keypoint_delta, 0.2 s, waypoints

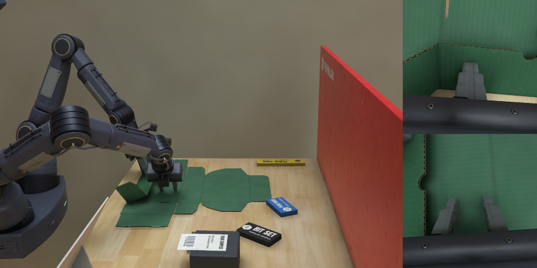R -134 631 1476, 4 81 59, 100 0 -7, 35. L -216 618 1595, 35 94 -3, -6 -1 -100, 0. Base. Camera 649, -1 29 96, 100 4 0

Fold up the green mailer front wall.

R498511501492502497501503497 L500504506501501502500500502 B500500500
